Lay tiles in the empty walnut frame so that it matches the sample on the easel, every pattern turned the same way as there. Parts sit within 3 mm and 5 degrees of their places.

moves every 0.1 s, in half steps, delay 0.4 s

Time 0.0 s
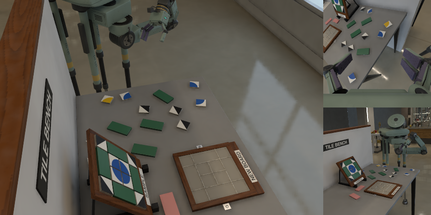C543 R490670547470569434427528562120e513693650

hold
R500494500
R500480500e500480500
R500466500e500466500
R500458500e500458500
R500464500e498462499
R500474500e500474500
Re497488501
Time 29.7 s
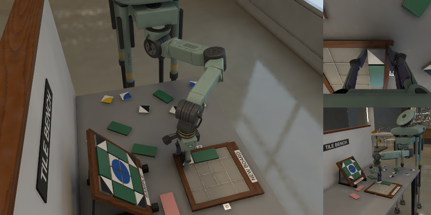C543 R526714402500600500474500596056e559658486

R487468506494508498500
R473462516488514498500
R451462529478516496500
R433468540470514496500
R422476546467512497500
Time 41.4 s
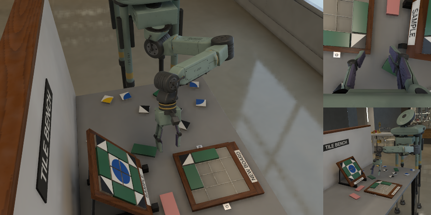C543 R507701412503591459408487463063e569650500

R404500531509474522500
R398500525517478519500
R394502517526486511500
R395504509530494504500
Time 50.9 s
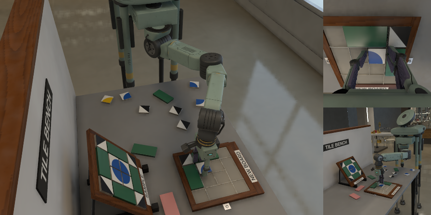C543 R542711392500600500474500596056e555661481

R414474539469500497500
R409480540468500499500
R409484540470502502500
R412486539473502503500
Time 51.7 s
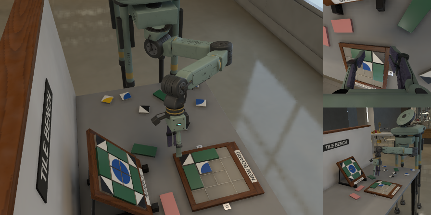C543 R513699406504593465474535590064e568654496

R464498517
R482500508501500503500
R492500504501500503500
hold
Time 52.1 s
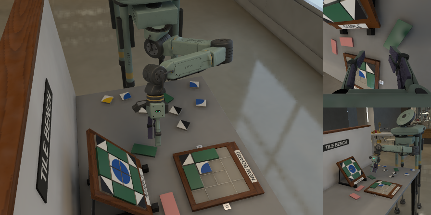C543 R495697414500590456474543586064e566653495

hold
hold
B500501499
B499503497
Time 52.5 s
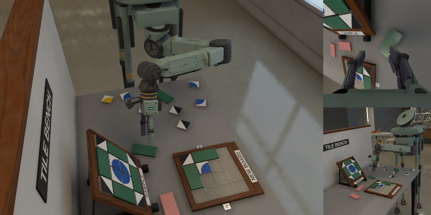C543 R491697416498590456473542587064e566652494

B498507495
B497512492
B497516488
B496519485
B495521483
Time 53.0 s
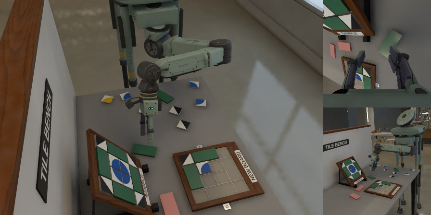C543 R491697416498590457474541587064e566653495

B494525481
B493528478
B493532476
B493534474
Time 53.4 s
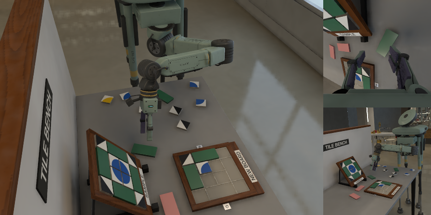C543 R490697419496590457477541588064e568653495

B492537472
B491539470
B491540469
B492541469
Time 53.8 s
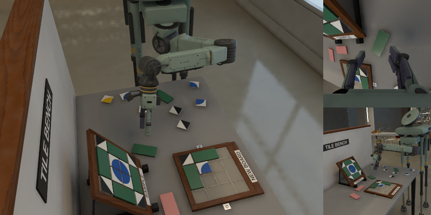C543 R489697426493590457483542589064e572652496

B491542468
B491544466
B491544465
B491544466
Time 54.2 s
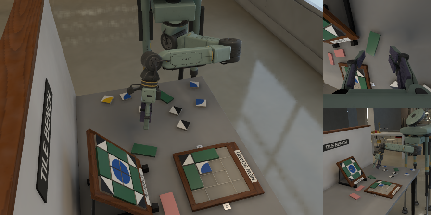C543 R488697435489590458492542591064e577652497

B490544467
B490544466
B491543467
B492540469
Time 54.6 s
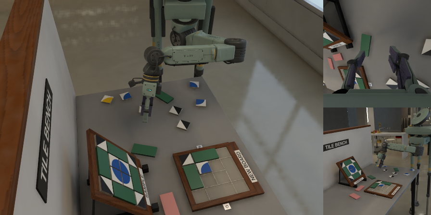C543 R488697445485590459501542591064e583652497

B492539470
B492537472
B492536473
B492533474
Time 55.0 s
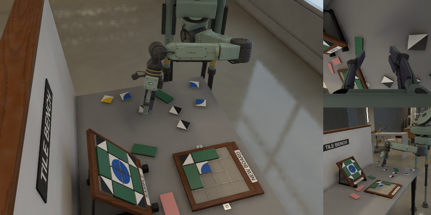C543 R488697454481590461510542590064e589652497

B493529477
B494527479
B495524482
B495520485
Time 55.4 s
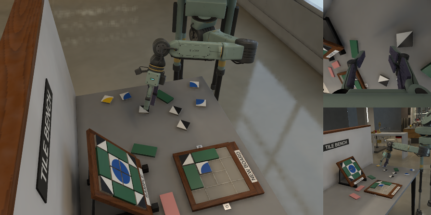C543 R490697462477590463518542589064e593652496

B496516487
B497513490
B498509493
B499505496
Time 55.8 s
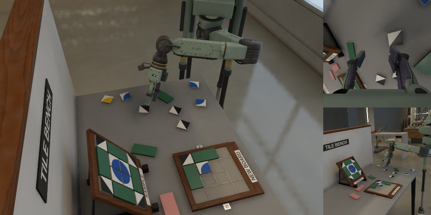C543 R492697468475590464523542588064e596652495

B500502498
B501503499
B503506497
B505511495
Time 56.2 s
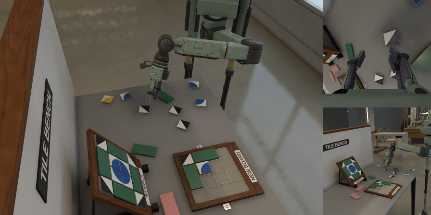C543 R492697470474590465526541587064e597653495

B507515492
B508519490
B510522489
B512525488
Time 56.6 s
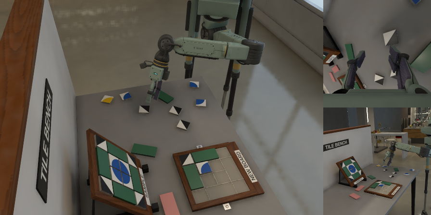C543 R492697470474590465527542587064e598652493

B513528486
B514531484
B516534482
B518536481
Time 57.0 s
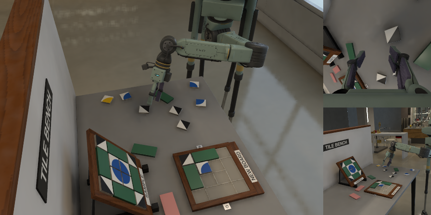C543 R495697467473590466529542586064e602652486

B518538481
B519539480
B520541479
B520542478
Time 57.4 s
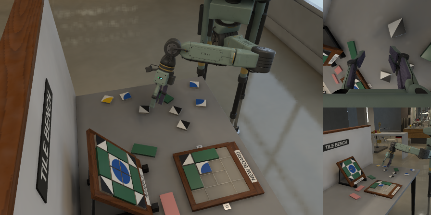C543 R498697461471590467534542585064e606652475

B521543477
B521543478
B521544478
B520542478
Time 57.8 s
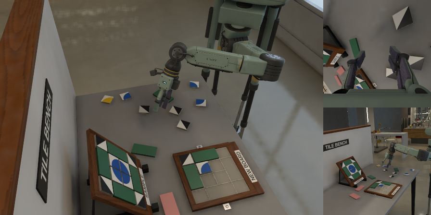C543 R502697454469590469539541582064e611652461

B520542478
B520540479
B519538481
B517537481
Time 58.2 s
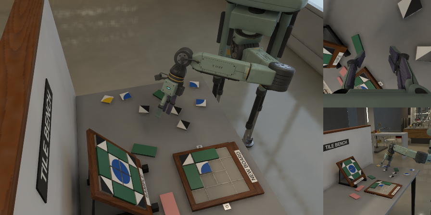C543 R506697446467590471544541579064e615652445

B516535482
B515532484
B514529485
B512526487
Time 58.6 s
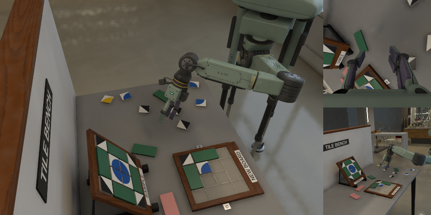C543 R509697439465590473549541576064e617652431

B511523488
B509520490
B508516491
B506512494
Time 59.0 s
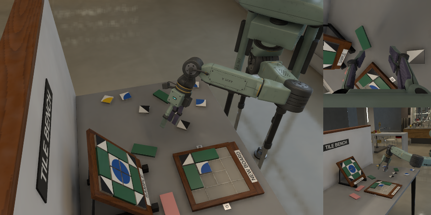C543 R511697433464590475553541574064e619653420

B504508496
B502505498
hold
hold
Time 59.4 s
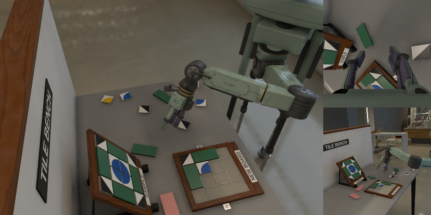C543 R512697429463590476555541572064e619653414

hold
R495500509502496501500
R486498521505490504500
R477498534507482505500
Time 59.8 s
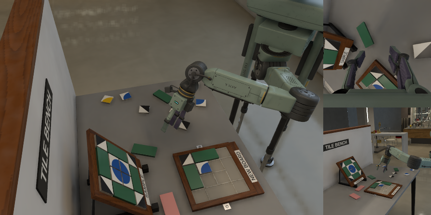C543 R512697428463590477556541572064e620653413

R469498544511478506500
R464498553514474509500
R460498558517472511500
R459498562521472512500
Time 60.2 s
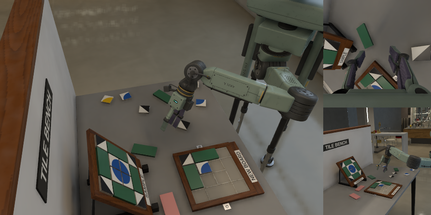C543 R510697431463590477551541576064e616652414

R459500560521474512500
R459500560522474510500
R459502560521474507500
R458504564519480494500
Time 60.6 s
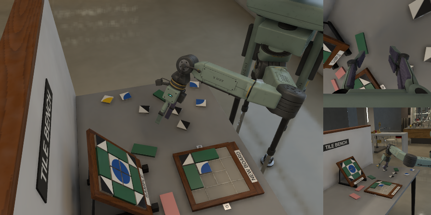C543 R502696443462590480532533589064e605651416

R457508565519488481500
R457510565518492473500
R461514561513496469500
R465516557510498467500
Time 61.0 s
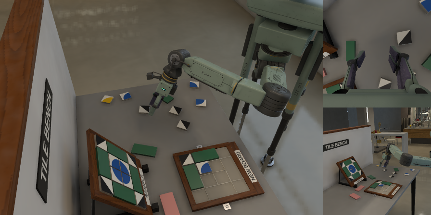C543 R493697457460591486511520597064e592652420

R468522554508496467500
R474530542508494473500
R484534528504492482500
R493530513501494492500
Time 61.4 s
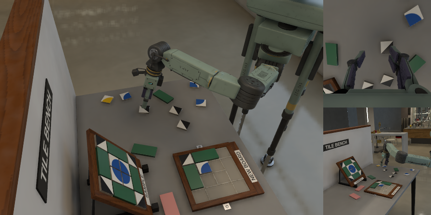C543 R484699471482598496509506599064e571652432

R499522504
R500514500
R500506500
R500502500
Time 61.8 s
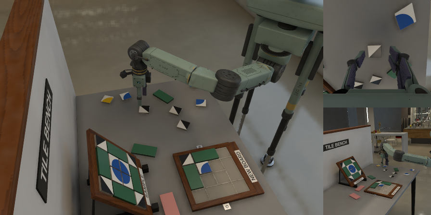C543 R479706479500600500504500600064e561656441

hold
hold
R501494498
R503488497
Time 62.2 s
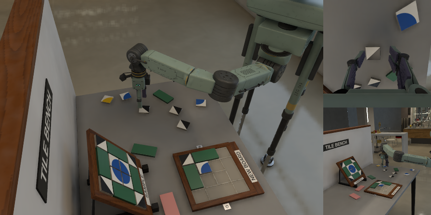C543 R479708479500600500504500600064e561657441

R509484493
R515486488
R515494486500498500500
R513502488
R507512492
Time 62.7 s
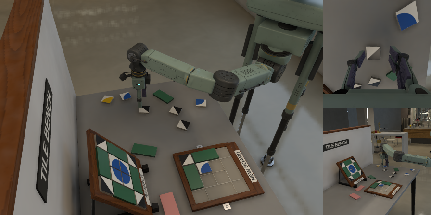C543 R480707479500600500504500600064e562656440

R501516498
R500514500
R500508500
hold
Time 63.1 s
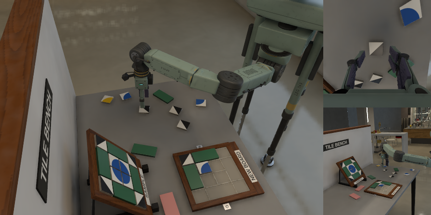C543 R483706476500600500503500600064e564655437

hold
hold
R502520501500500500493
R502538501
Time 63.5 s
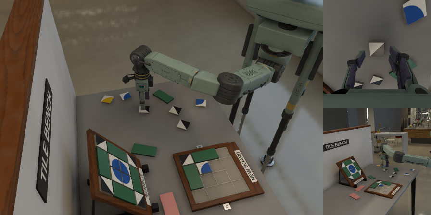C543 R483708476500600500503500600064e564656437

R501538498
R501526498
R500516500
R500510500500500500485
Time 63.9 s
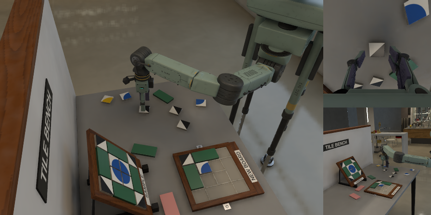C543 R483713476500600500503500600059e564658437

hold
R500502500
hold
hold
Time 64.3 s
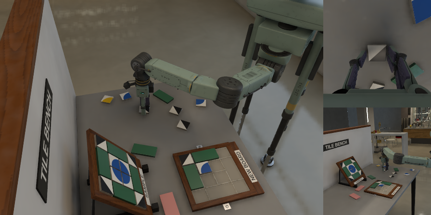C543 R483717476500600500503500600053e564660436

R500492500500500500493
R503482499500500500504e503502497
R512466491500496506500e518490485
R524456481498494512500
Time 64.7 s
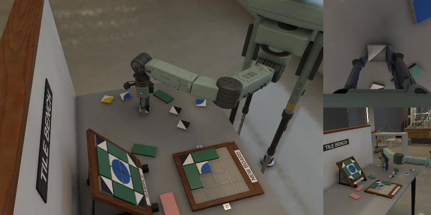C543 R483717476500600500503500600047e564660436

R546454461495494520500
R564460446493496525500
R573468437492498529500
R577474434490498528500
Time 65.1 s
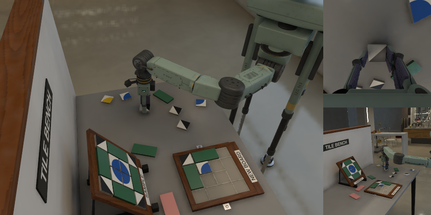C543 R486710474495600499501501600047e569658433

R576482436487498525500
R576486436486496521500e619504464
R579490435491488514500
R580492435495482507500
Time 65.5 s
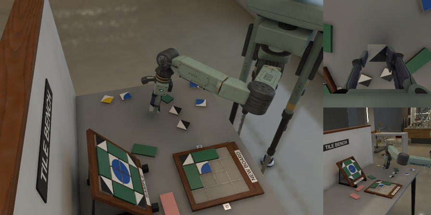C543 R501703460474596492497508600047e594653419

R581494433499480497500
R581498433501480490500
R580500435507488481500
R582502436509494474500
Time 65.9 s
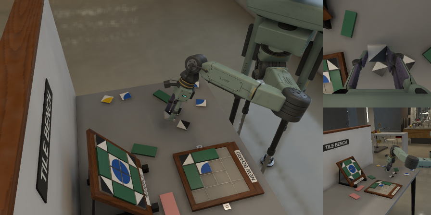C543 R519700446463591482488514598047e619654413

R582504436513496471500
R582506438517498470500
R582510436518498473500e541516504
R577514440519496477500
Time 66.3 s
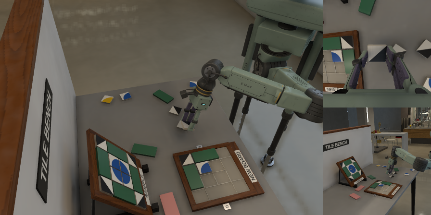C543 R537700432476596483480513597047e636654413

R562520450515494482500
R544524465510492489500
R523524483
R506520496
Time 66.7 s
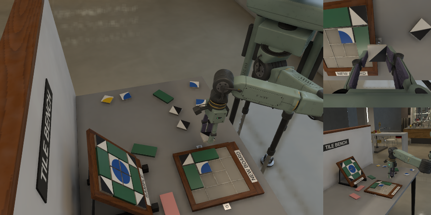C543 R555702418495600495480504598047e647657414

R498514499501500498500
R498506499
hold
hold
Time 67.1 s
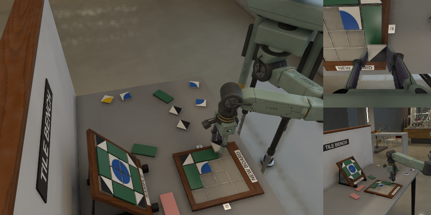C543 R561707414500600500476500597047e650660415

R517512493499498502500
R533524486499496502500
R525526490
R507522498
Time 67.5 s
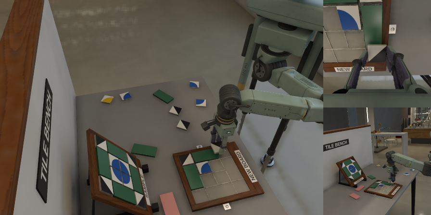C543 R561708414500600500476500597047e650660414

R503520503
R503522503
R502518505
hold
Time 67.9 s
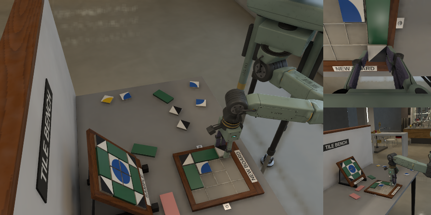C543 R565712412498600499475500597048e656663416

hold
hold
R501506503
R501498503
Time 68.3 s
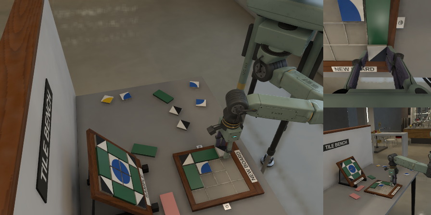C543 R566713412498600499474501597048e656663416

R501492503
R502488501501498498500
R504490501
R504496501
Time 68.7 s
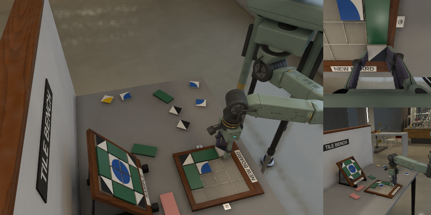C543 R566713412499600500474500597047e656663416

hold
hold
hold
R499502497502500494500
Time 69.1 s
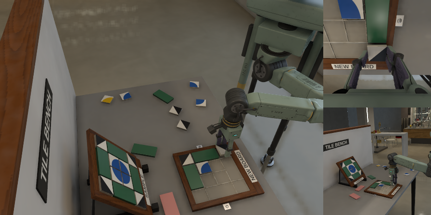C543 R567711413500600500474500596047e656662416

R499504497503500491500
R499508497501500492500
R500512500
R500510500500500500500
R502506501
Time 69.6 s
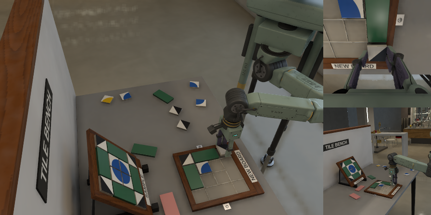C543 R566711412503600501474500596047e654661415

R501502503
R503504503
R503502503
hold
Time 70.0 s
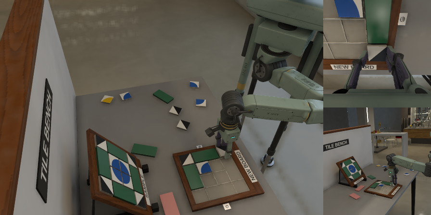C543 R566713412505600501474500596047e653661415

hold
R500500500500500500500
hold
hold
